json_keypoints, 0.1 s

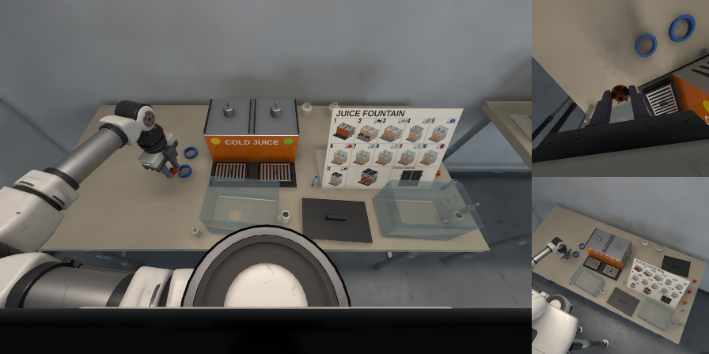R 621 303 158, 0 0 -100, 96 -27 0, 31. Base. Head 0 58. Camera 239 0 725, 53 0 -85, 0 -100 0
{"arm": {"points": [621.3, 302.8, 278.2, 597.0, 309.3, 158.2, 645.8, 295.9, 158.3]}, "base": [0.0, 0.0, 0.000], "head": [0.000, 1.011]}

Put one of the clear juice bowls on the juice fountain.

{"arm": {"points": [621.3, 320.6, 245.7, 611.6, 323.3, 125.7, 631.4, 317.9, 125.7]}, "base": [0.1, -0.1, 0.000], "head": [0.000, 1.010]}
